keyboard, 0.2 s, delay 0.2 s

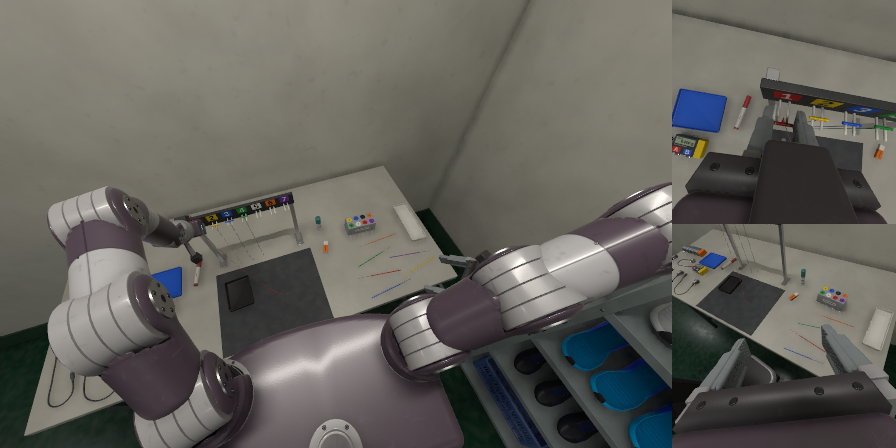R 280 643 281, -65 59 48, 55 -6 83, 94. L -476 707 473, -21 78 59, 94 0 34, 29. Camera 1830, 0 82 57, 100 0 0

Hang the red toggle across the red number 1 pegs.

L> z12
